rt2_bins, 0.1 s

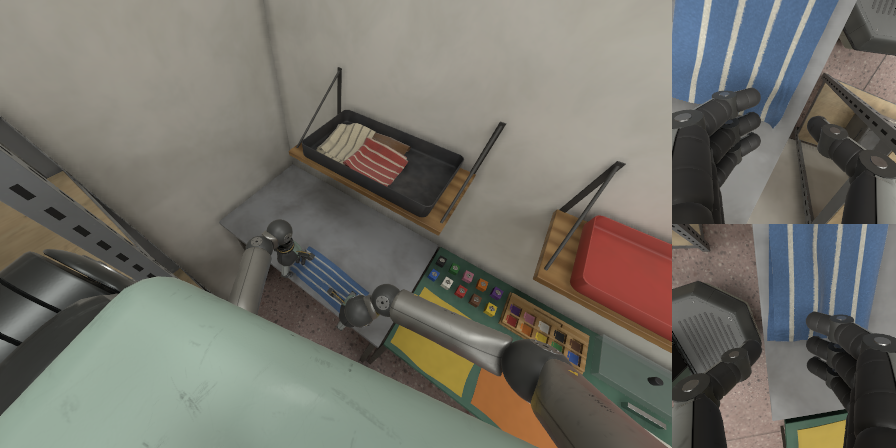R 354 83 67, 21 17 -96, 96 -23 16, 39, tips 0 -29 145, 23 28 147, 0 28 147, -23 28 146. L 431 333 66, 0 -5 -100, -100 -4 0, 41, tips 0 30 145, 23 -29 146, 0 -29 147, -23 -29 147. Base. Head 23 54. Camera 122 32 913, 53 22 -82, 39 -92 0

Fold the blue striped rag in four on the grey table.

0 128 123 131 135 124 128 175 128 128 128 128 128 128 128 128 128 128 128 128 129 124 130 128 128 141 138 128 130 128 128 126 128 128 126 128 128 126 128 128 128 128 128 128
